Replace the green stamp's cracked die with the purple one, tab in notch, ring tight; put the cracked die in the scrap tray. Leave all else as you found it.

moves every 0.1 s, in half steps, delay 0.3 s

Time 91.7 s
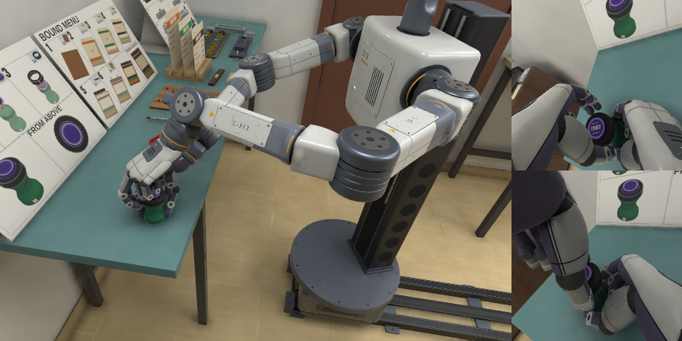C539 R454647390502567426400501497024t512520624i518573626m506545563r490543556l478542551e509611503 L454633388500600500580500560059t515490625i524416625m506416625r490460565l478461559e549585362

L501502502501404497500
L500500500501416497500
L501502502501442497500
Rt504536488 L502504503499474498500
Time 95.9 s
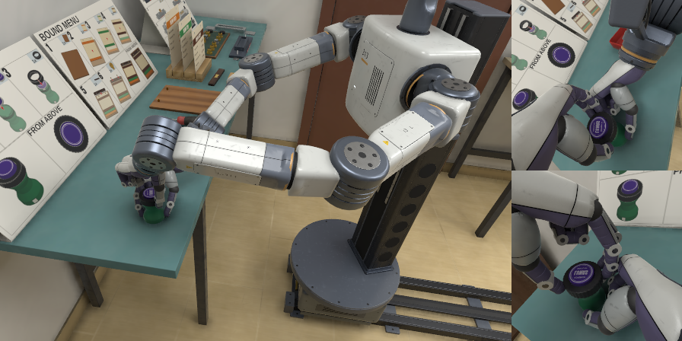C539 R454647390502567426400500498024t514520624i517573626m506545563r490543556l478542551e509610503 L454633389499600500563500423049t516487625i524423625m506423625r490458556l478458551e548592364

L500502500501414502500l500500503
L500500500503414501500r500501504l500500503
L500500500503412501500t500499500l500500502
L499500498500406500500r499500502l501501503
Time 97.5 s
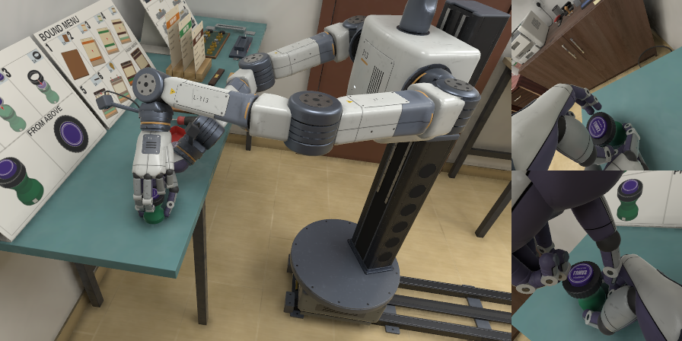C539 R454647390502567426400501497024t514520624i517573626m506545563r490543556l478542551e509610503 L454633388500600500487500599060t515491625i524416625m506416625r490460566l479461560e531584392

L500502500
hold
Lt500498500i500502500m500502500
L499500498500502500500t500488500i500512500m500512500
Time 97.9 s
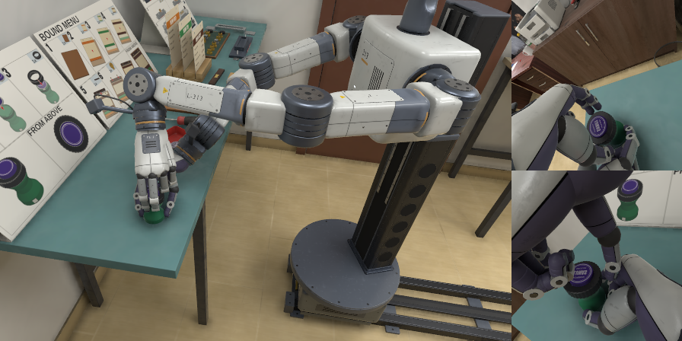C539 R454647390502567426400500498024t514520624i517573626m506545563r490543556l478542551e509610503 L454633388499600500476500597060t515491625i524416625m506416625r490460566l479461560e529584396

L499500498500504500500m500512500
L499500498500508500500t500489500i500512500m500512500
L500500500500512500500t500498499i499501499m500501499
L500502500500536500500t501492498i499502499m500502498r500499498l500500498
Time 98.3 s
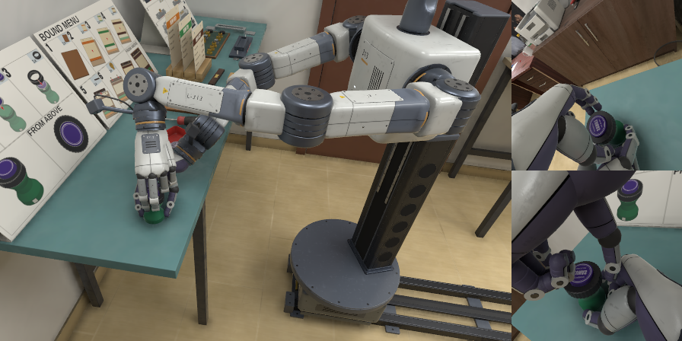C539 R454647390502567426400501497024t514520624i517573626m506545563r490543556l478542551e509610503 L454633388500600500476500597057t515490625i524417625m506417625r490460566l479461560e530584396

L497502499500568500500t501486498i499504499m500504498r500500497e533484417
L499500498500590500500i499506499m500506498l501500497
L499500498502606499500t500487498i499508499m500507498r500500497
L499500498502618499500r500500497l501499497
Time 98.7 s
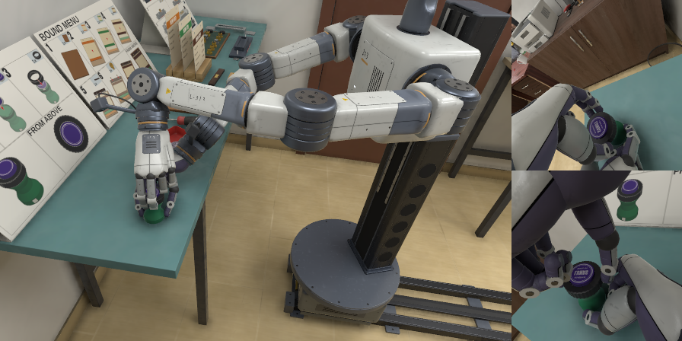C539 R454647390502567426400501498024t514520624i517573626m506545563r490543556l478542551e509610503 L454633388500600500489500599047t515485624i524424625m506423625r490460566l479461559e531584391

L500500500500622500500m500507499r500500497e570500404
L500500500501620502500r500500497l500500498
L498500501501610502500r500500497l500500498e554504441
L497500499501600502500
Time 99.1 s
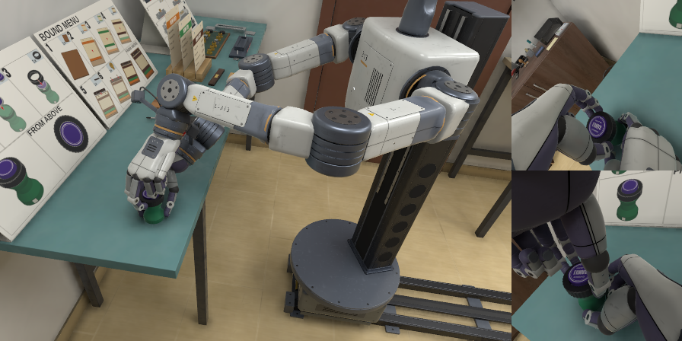C539 R454648390502567426400501498024t514520624i517573626m506545563r490543556l478542551e509611503 L454633388501600500558500581045t515484624i524424625m506424625r490460562l479460556e543582370

L497500499500592500500r500499498l500499498
L497500499502588499500
L497500499503586501500e498522501
L497500499501586502500t499486498r500499499l500499499
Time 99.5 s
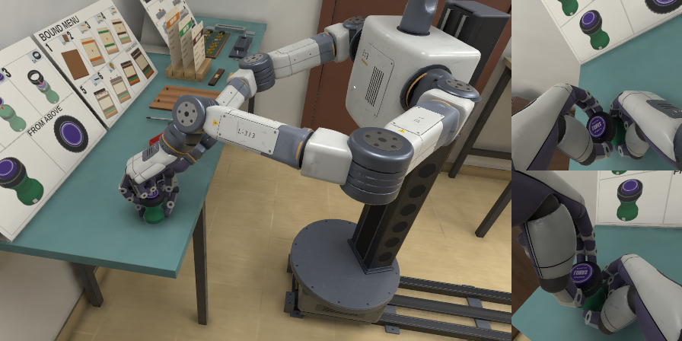C539 R454647390502567426400500498024t514520624i517573626m506545563r490543556l478542551e509611503 L454633389500600499599500516045t515484624i524424625m506424625r490460559l479460553e554583358

L499500498500586500500
L498500501500586500500
L499500503501562502500t499486498i500506499r499499499
hold
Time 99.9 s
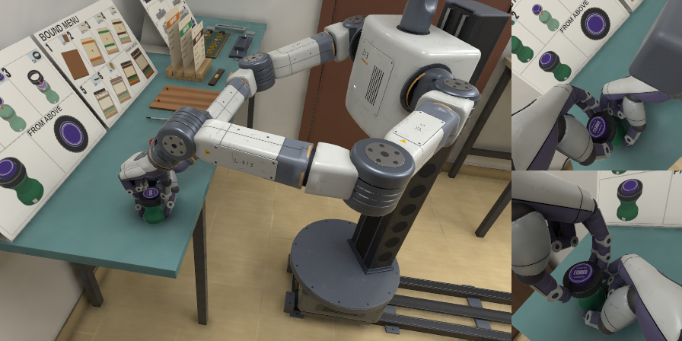C539 R454647390502567426400501498024t514520624i517573626m506545563r490543556l478542551e509610503 L454633388500600500590500456045t515485624i524425625m506424625r490459558l478459552e554588357

L500498500500506500500
hold
hold
Lt500492499i499504499m500504499
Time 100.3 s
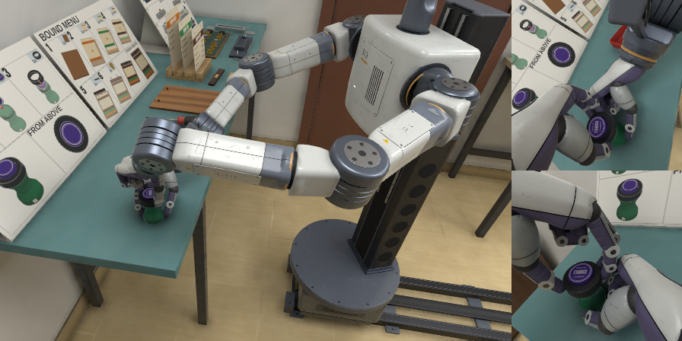C539 R453648390502567426400501498024t515520624i517573626m506545563r490543556l478542551e509610503 L454633389499600500563501423045t515485624i524425625m506424625r490458556l478458551e548591364

L498500501500498500500t500499500i500501500m500501500
L498500501500496500500t500502500i500498500m500498500
L499500498500490500500t500503500i500496500m500496500
Rt501536487 L499500498500462500500t500505500i500491500m500491500r500501501l500501501
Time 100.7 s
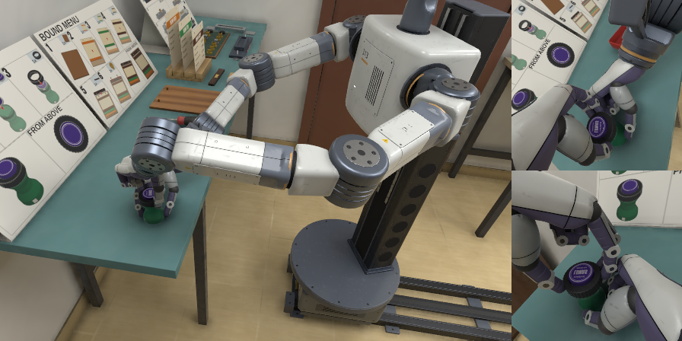C539 R453648390502567426400501498024t515520624i517573626m506545563r490543556l478542551e509610503 L454633389500600500563500422046t515485624i524425625m506424625r490458556l478458551e547591364

L499500498500432500500t500505500i500493500m500493500r500501504l500500503e535480459
L499500498500416500500t500503500l501502505
L500500500500412500500t500499500r500501507l500501503
L498502501500412500500
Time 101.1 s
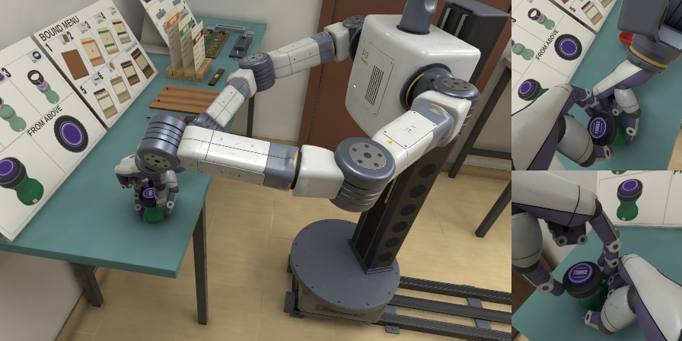C539 R453648390502567426400501498024t514520624i517573626m506545563r490543556l478542551e509610503 L453633389500600500576500436057t515490624i524418625m506418626r490459557l478459552e549591362

L500500500500412500500r500500504l501501503
L499500498501408502500r500500502
L499500498501400502500l501501503
L497502499500392500500l500500502
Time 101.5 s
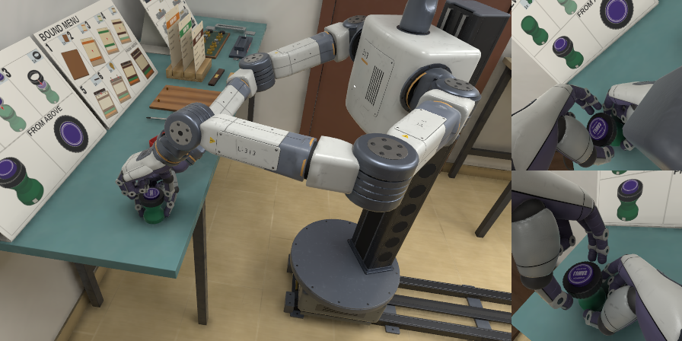C539 R454647390502567426400501497024t514520624i517573626m506545563r490543556l478542551e509610503 L453633388500600499600500492060t515491624i524416625m506416625r490460564l478460556e555585357

L497502499502382499500
L498500501500376500500e431492590
L500500500499374498500
L501500502499388498500
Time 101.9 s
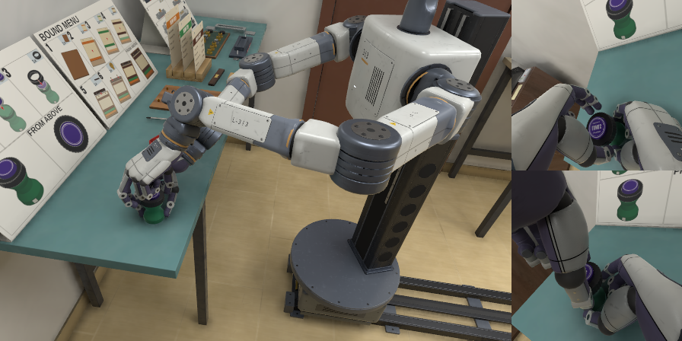C539 R454647390502567426400500498024t514520624i517573626m506545563r490543556l478542551e509610503 L454633388500600500580500560059t515490624i524416625m506416625r490460566l479461559e549581362

L503502501501408497500
L503504501501420497500
L503502501502442499500
L501502502500470500500
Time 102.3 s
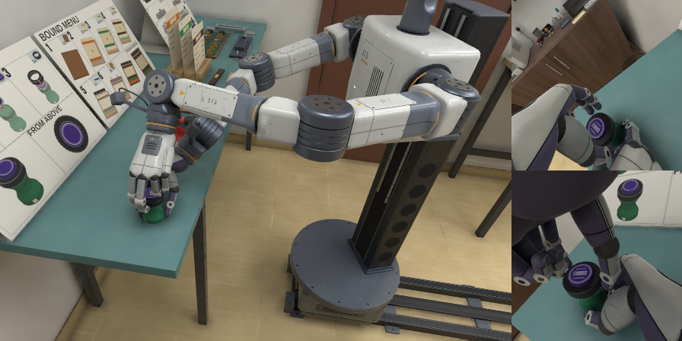C539 R454647390502567426400501497024t514520624i517573626m506545563r490543556l478542551e509610503 L453633388499600500509500600059t515490624i524416625m506416625r490460566l478461560e536581381

hold
L500502500
hold
hold
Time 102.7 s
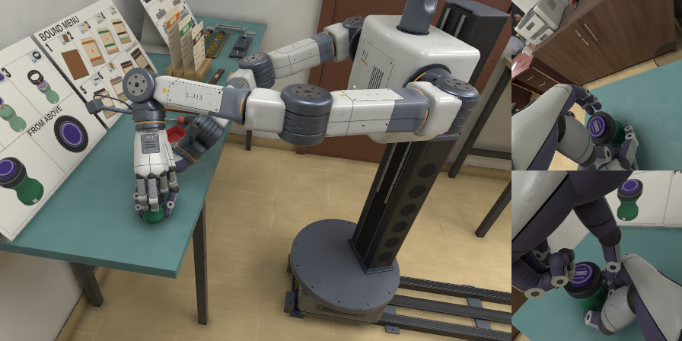C539 R454647390502567426400501497024t514520624i517573626m506545563r490543556l478542551e509610503 L454633388499600500475500597059t515490624i524416625m506416625r490460566l478461560e530584396

Lt500498500i499501500m500501500
L502502499500502500500t500488500i499512500m500512500
L502500499500504500500t500488500
L502500499502510499500t500489500i500512500m500512500
L500500500502518499500t500498500i500499500m500500499
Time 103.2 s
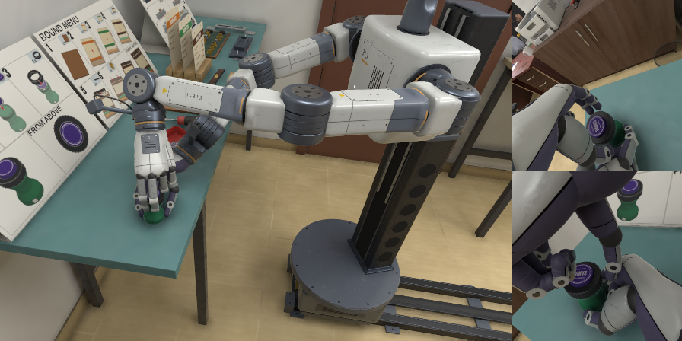C539 R454647390502567426400501497024t514520624i517573626m506545563r490543556l478542551e509610503 L454633388500600500476500597059t515490624i524416625m506416625r490460566l478461560e529584397

L499502498500546500500t500492498i500501499m500502498r500500498l500500498e523484438
L497502499500576500500t500486498i499503499m500504498r500500497l501500497
L499500498500596500500i499506499
L499500498500610500500t500487498i499507499m500508498r500500497l501499497
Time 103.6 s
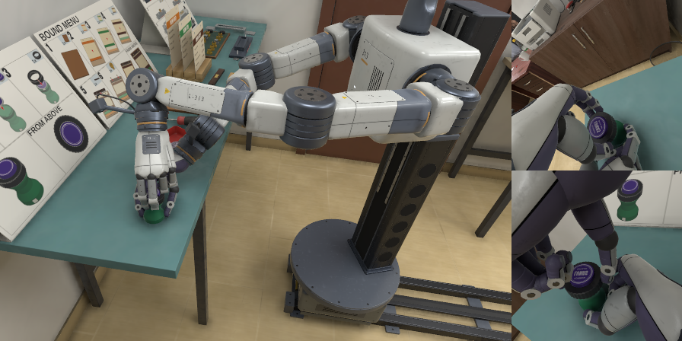C539 R454647390502567426400500498024t514520624i517573626m506545563r490543556l478542551e509611503 L454633388500600500483500598046t515485625i524424626m506424626r490460566l478461560e531584393

L500500500500618500500r500500497e567498399
L498500501500622500500l501500498
L498500501501618502500r500499497l500500498e560506428
L497500499501606502500
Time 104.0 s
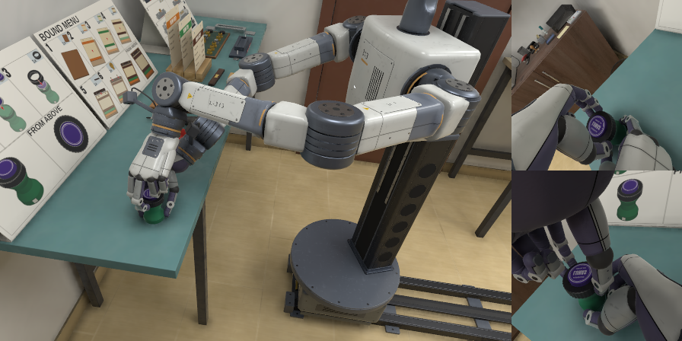C539 R454647390502567426400501498024t514520624i517573626m506545563r490543556l478542551e509611503 L454633388500600500545500589045t515483624i523423625m506423625r490460563l479461556e540581374

L497500499503598501500m500507499r500499497l500500498e537506465
L497500499503592501500
L497500499501588502500r500499498l500499498
L497500499500584500500
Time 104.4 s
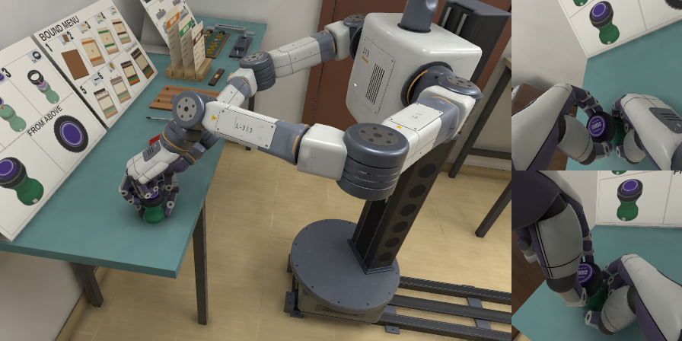C539 R454647390502567426400501498024t514520624i517573626m506545563r490543556l478542551e510610502 L454633388500600499596500528045t515484624i523424625m506423625r490459559l479460554e552582359

L499500498500586500500
L498500501500588500500t500486498r500499499l500499499
L498500501501582502500
L498500501501552502500
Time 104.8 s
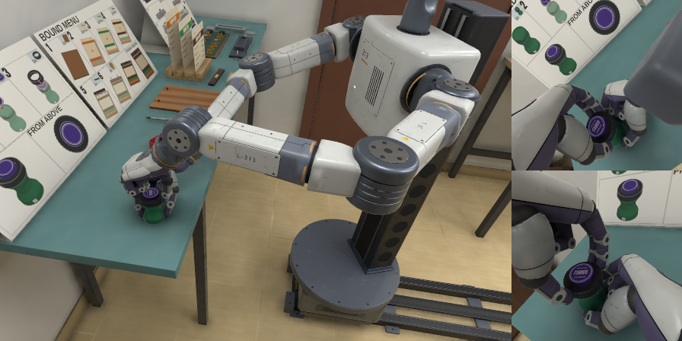C539 R454647390502567426400501498024t514520624i517573626m506545563r490543556l478542551e509610503 L454633388500600499594499465045t515484624i523424625m506423625r490458557l478459552e555586357

hold
hold
Lt499487498
Lt500494500i500503500m500503500
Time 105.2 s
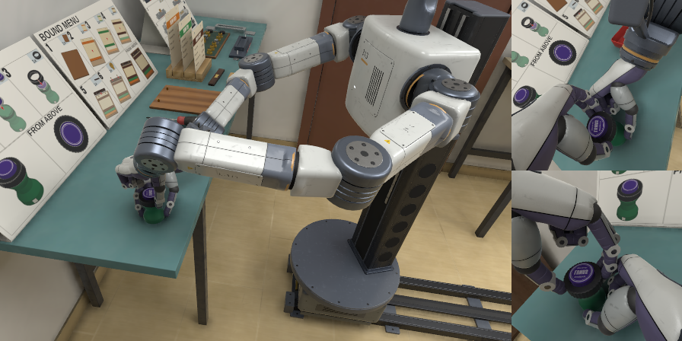C539 R454648390502567426400501498024t514520624i517573626m506545563r490543556l478542551e509610503 L454633389499600500564501423045t515484624i523424625m506424625r490458556l478458551e548591363

Lt500501500i500499500m500499500
L498500501500496500500t500502500i500497500m500498500
L498500501500490500500t500504500i500495500m500495500
L497500499499462498500t500505500i500494500m500493500r500501502l500501502
L497502499499430498500t500505500i500495500r500501504l500501503
